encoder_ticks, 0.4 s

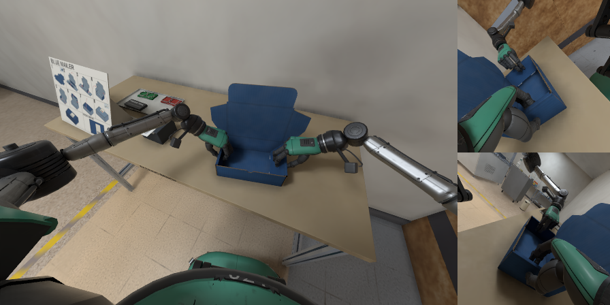R joints 49 50 -55 93 108 -60 -67, 468 -117 855, 2 25 -97, 5 97 25, 20, tips 16 32 123, 24 67 125, 6 67 125, -10 41 62, -22 40 56. L joints 60 49 -68 91 105 -59 -66, 478 117 841, 4 -11 -99, 2 99 -11, 8, tips 15 -37 121, 22 -60 124, 5 -59 123, -10 -43 56, -22 -42 51. Torso joints 262. Base. Head 10 45. Camera 121 14 1311, 63 12 -77, 17 -98 -2
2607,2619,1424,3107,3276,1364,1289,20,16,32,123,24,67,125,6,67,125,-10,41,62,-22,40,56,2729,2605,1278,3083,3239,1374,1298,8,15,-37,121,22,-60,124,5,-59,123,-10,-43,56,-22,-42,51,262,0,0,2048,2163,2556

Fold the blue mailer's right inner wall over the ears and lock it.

2527,2597,1497,3033,3417,1353,1129,0,16,44,120,23,56,122,6,61,122,-10,41,61,-21,40,56,2724,2587,1270,3048,3244,1363,1290,0,16,-45,117,22,-60,124,5,-60,123,-11,-42,59,-21,-42,52,262,0,0,2048,2163,2556
